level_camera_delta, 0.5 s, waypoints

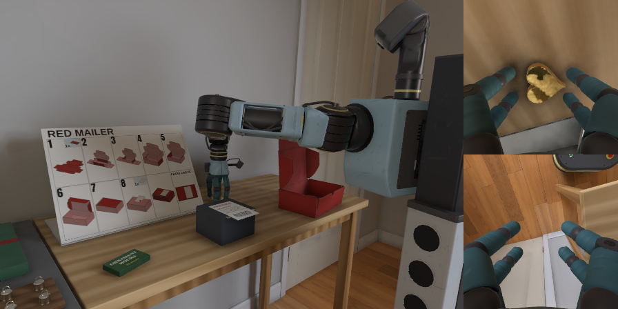R 605 220 1224, 0 100 0, -89 -1 -45, 48, tips 19 -32 131, 19 32 131, -19 31 131, -19 -32 131. L -38 341 1056, 0 100 0, 31 0 -95, 59, tips 18 38 131, 19 -38 131, -19 -38 131, -19 38 131. Base. Camera 361, 1 18 98, 100 -4 0

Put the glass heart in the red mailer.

R500500500t500500500i500500500m500500500r500499500 L501504500500500500490t500495500i500505500m500505500r500495500 B500500500
